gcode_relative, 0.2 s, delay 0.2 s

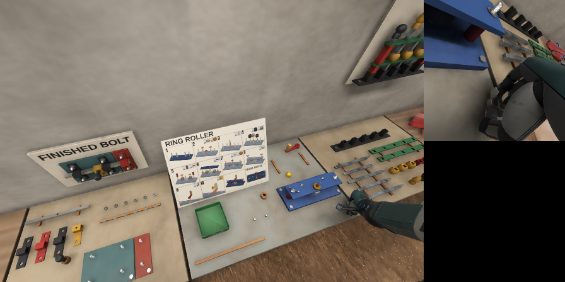R 619 285 2, 10 -6 -99, 83 55 5, 4, tips 18 33 106, 18 60 107, 7 44 71. Base. Head 66 49. Camera -28 244 773, 27 60 -76, 91 -41 0

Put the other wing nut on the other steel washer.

G91 G1 X-0.3 Y26.9 Z29.2 A0.1 B0.0 C2.2 S0.0
M100 (middle) 0.0 0.0 -2.7
